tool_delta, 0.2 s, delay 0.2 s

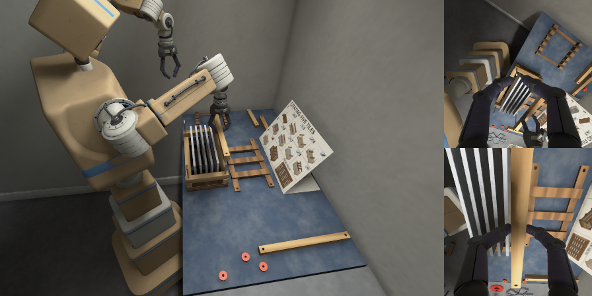R 1 605 792, 0 100 0, 99 0 17, 19, tips 0 -17 145, 0 18 145. L -247 429 1007, 0 100 0, 77 0 64, 14, tips 0 16 146, 0 -15 146. Base. Camera 821, 1 68 74, 100 -2 0

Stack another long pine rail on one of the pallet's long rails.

R498500510499500500485t500524488i500463479 L500500500500500500499t500499499i500501500 B500500500
